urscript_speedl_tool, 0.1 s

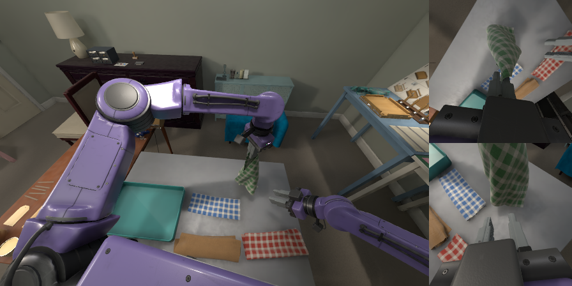R 248 583 223, -55 68 48, 66 0 75, 30. L 144 436 332, 0 100 0, 42 0 -91, 5. Base. Camera 729, 0 75 66, 100 0 0

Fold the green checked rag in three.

speedl(in_tool([0.021, 0.007, -0.003, 0.00, 0.00, 0.00]), a=5) # right
rq_move(175) # right
speedl(in_tool([0.005, -0.011, -0.025, 0.02, -0.01, -0.64]), a=5) # left
rq_move(247) # left
set_base([0.000, 0.000, 0.00])
